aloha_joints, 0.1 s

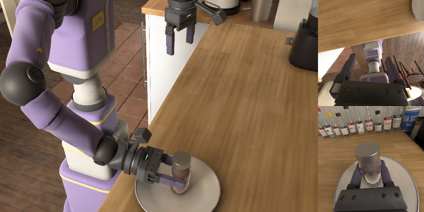R joints 69 69 -119 89 110 48 159, 436 -320 59, 99 9 -14, 9 -100 0, 38. L joints 101 6 -81 85 97 -100 -120, 338 -50 216, 0 0 -100, -35 -94 0, 68. Torso joints 435. Camera 550 -759 618, -28 72 -63, 93 36 0
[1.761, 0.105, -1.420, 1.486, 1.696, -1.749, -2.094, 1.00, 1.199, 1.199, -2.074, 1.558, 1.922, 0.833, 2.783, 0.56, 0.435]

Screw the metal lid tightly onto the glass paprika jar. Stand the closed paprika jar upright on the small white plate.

[1.761, 0.104, -1.420, 1.483, 1.696, -1.749, -2.095, 1.00, 1.196, 1.196, -2.075, 1.554, 1.922, 0.835, 2.786, 1.00, 0.435]
